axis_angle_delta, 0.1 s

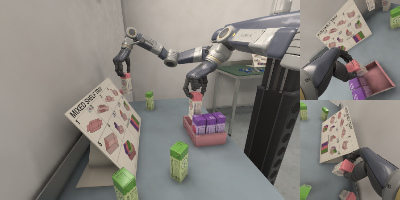R 584 -422 1142, 0 0 -100, 82 57 0, 34, tips 16 19 124, 24 68 125, 6 68 125, -10 42 56, -22 42 51. L 373 -65 1082, 0 0 -100, -95 31 0, 34, tips 16 -19 125, 24 -68 126, 6 -67 125, -10 -43 56, -22 -42 51. Base. Camera 754 389 1293, -34 -87 -37, -92 39 -7

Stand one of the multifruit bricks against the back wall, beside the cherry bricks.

right position: -0.1 0.1 0.1; rotation: -0.71 -0.70 0.00 0.6; gripper: 1.9; thumb: 0.1 1.2 -0.2; index: -0.1 -0.6 -0.2; middle: 0.0 -0.5 -0.2; ring: 0.0 -0.1 0.1; little: 0.0 0.0 0.0
left position: -0.3 0.3 -2.6; rotation: -0.81 -0.58 -0.08 0.3; gripper: 1.9; thumb: 0.0 -1.3 -0.2; index: -0.1 0.5 -0.1; middle: 0.0 0.7 -0.3; ring: 0.0 0.1 0.0; little: 0.0 0.0 0.0
base: 0.0 0.0 0.0
